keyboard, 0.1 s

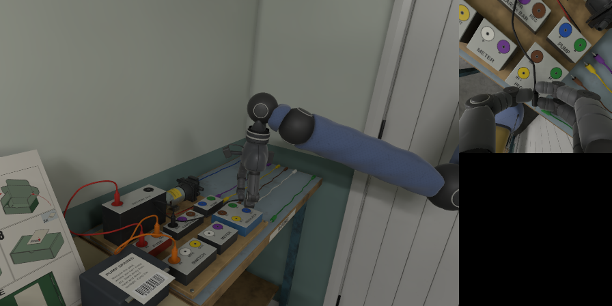R 81 405 764, -5 100 1, -7 -1 100, 4, tips 0 -15 158, 15 9 160, -15 14 160. Base. Camera 1304, 3 33 94, 100 -8 0

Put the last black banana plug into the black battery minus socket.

> a4 r22 s2 j2 x4
